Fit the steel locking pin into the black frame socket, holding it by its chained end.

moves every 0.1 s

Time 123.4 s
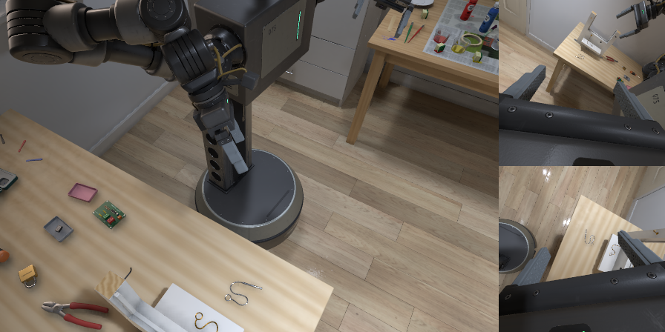C553 R496642364540587471507465406110e407591394 L582630461460539417409474531110e643628566

R500500500500500500497
R500504499
R499509497501501499490
R498517494502502497500
R497524490503503496480
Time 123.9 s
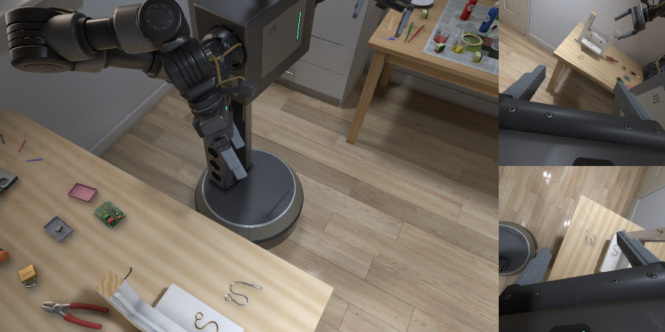C553 R496647363542586472505467406099e406595392 L582630462460539417409474531110e643629566

R496533487504503495500
R496540485504504494487e489540484
R495546484505505493500e487539492
R494549483505505493489e486536498
R494550482505505493500
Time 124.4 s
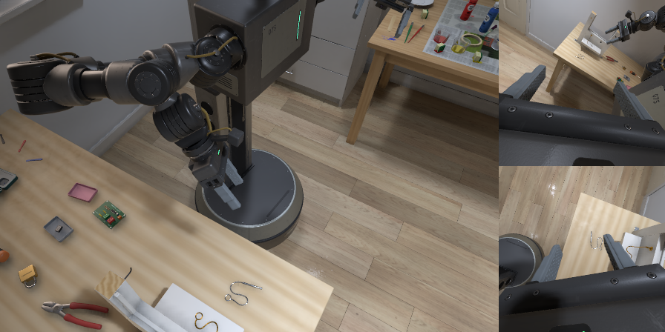C553 R494669355549584476495475403068e400615385 L582630461460539417409474531110e643628566

R494550482505506493490
R493550481505506493500
R493551481505506492489
R493550481505506492500
R493550481505506492489
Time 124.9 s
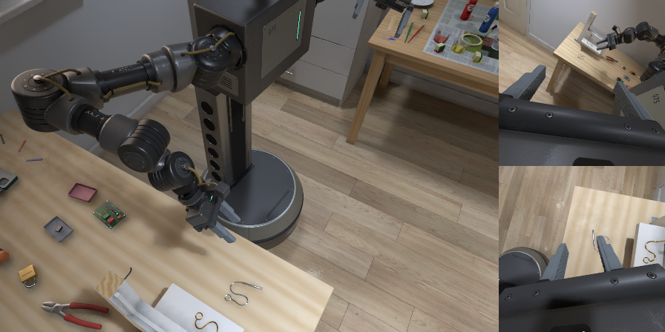C553 R491694346558579479483486402040e396625386 L582630461460539417409474531110e643628566

R493550480505506493500
R493550480505506493492
R495548481505505493500
R497546483504505493497
R502541486503504495500
